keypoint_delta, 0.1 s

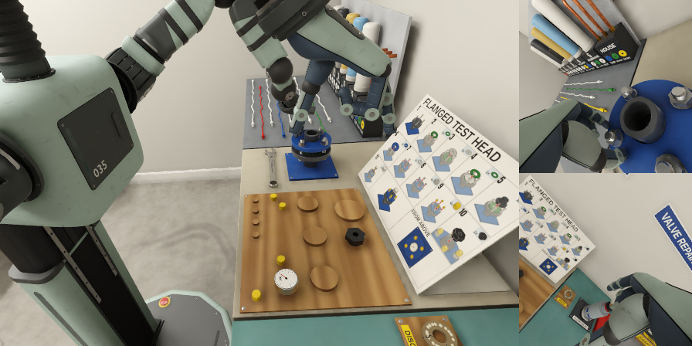R 80 146 277, -1 100 0, 99 1 -12, 61, tips 13 -11 103, 13 89 104, 5 37 62, -9 34 56. L 104 459 851, 0 100 0, -45 0 -89, 22, tips 13 -15 105, 13 -64 106, 5 -36 62, -8 -34 55. Base. Camera 573, -4 59 81, 100 6 0

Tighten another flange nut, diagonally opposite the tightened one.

R500500500505500499496500500t500500500i500499501m500500500r500500500 L500500500504500506497500493t500495500i500506500m500500500r500500500 B500500500
